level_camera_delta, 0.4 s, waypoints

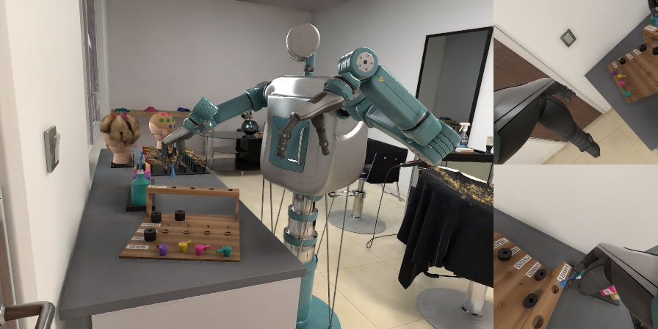R -238 281 1077, 0 100 -5, -100 0 0, 0, tips 15 38 124, 16 57 125, 7 45 63. L 139 138 723, 0 100 0, 93 0 36, 96, tips 15 12 123, 21 -106 124, 4 -106 125. Base. Camera 476, 1 24 97, 100 -6 0

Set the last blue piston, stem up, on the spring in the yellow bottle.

R422444619496510494500t501510497i502490496m500500500 L500500500500500500500
